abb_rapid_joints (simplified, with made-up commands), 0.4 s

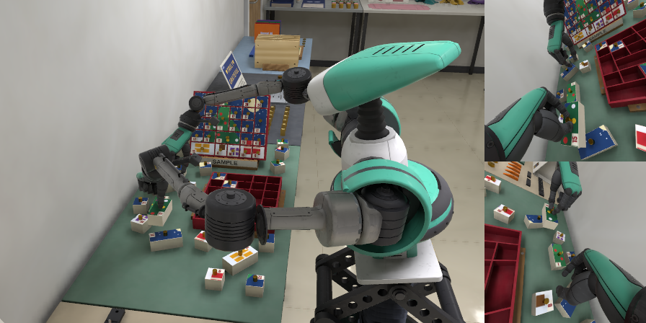R joints 114 54 -114 76 129 -52 -48, 612 -264 101, -1 1 -100, 56 83 0, 11, tips 15 29 125, 15 65 126, 6 44 74, -10 40 66, -21 39 60. L joints 104 21 -95 74 102 -50 -16, 607 -47 122, 4 -2 -100, -43 90 -3, 1, tips 15 -35 124, 16 -58 126, 7 -44 68, -10 -41 60, -22 -40 55. Torso joints 198. Base. Camera 214 1015 826, 13 -88 -46, -99 -15 0
T_ROB_R: MoveAbsJ [114.4,53.8,-114.0,75.9,129.2,-52.5,-47.9], v10, fine, tool0;
T_ROB_R: g_MoveTo 10.6;
T_ROB_R: Set_thumb [14.9,28.9,124.7];
T_ROB_R: Set_index [15.1,65.0,125.8];
T_ROB_R: Set_middle [6.2,44.0,74.4];
T_ROB_R: Set_ring [-9.6,40.0,65.8];
T_ROB_R: Set_little [-21.3,39.2,59.7];
T_ROB_L: MoveAbsJ [103.7,21.2,-94.5,73.8,102.3,-49.6,-15.9], v10, fine, tool0;
T_ROB_L: g_MoveTo 1.2;
T_ROB_L: Set_thumb [14.8,-34.6,124.0];
T_ROB_L: Set_index [15.9,-57.5,125.5];
T_ROB_L: Set_middle [6.5,-44.0,68.5];
T_ROB_L: Set_ring [-9.5,-41.2,60.3];
T_ROB_L: Set_little [-21.6,-40.4,55.0];
Set_torso [197.8];
Set_base [0.0,0.0,0.0];

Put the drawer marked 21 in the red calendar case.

T_ROB_R: MoveAbsJ [115.8,34.6,-122.0,65.1,120.4,-38.6,-13.1], v300, fine, tool0;
T_ROB_R: g_MoveTo 10.7;
T_ROB_R: Set_thumb [15.0,28.6,124.7];
T_ROB_R: Set_index [15.0,65.1,125.8];
T_ROB_R: Set_middle [6.1,44.1,74.6];
T_ROB_R: Set_ring [-9.6,39.9,65.3];
T_ROB_R: Set_little [-21.3,39.4,59.3];
T_ROB_L: MoveAbsJ [109.5,19.6,-100.5,94.1,87.4,-41.9,12.9], v400, fine, tool0;
T_ROB_L: g_MoveTo 0.0;
T_ROB_L: Set_thumb [15.2,-40.2,122.5];
T_ROB_L: Set_index [16.7,-52.1,123.9];
T_ROB_L: Set_middle [6.4,-43.9,68.6];
T_ROB_L: Set_ring [-9.6,-40.8,60.4];
T_ROB_L: Set_little [-21.4,-40.4,55.1];
